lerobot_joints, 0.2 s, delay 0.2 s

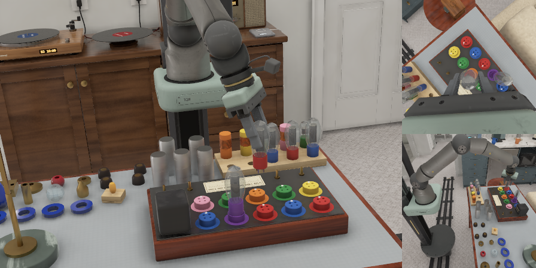R joints 10 47 18 71 3 52 -56, 719 69 196, 18 28 -94, 83 -56 -1, 42. Torso joints 510. Base. Camera 1767 -186 675, -91 11 -39, 15 99 -7
{"j1.pos": 9.8, "j2.pos": 47.4, "j3.pos": 18.3, "j4.pos": 70.9, "j5.pos": 3.3, "j6.pos": 51.9, "j7.pos": -56.0, "grip.pos": 38, "t1.pos": 510.3, "forward.pos": 0.0, "left.pos": 0.0, "turn_left.pos": 0.0}

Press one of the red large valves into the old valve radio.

{"j1.pos": 6.6, "j2.pos": 61.1, "j3.pos": 16.8, "j4.pos": 46.2, "j5.pos": 1.7, "j6.pos": 62.0, "j7.pos": -55.8, "grip.pos": 29, "t1.pos": 510.3, "forward.pos": 0.0, "left.pos": 0.2, "turn_left.pos": 0.0}
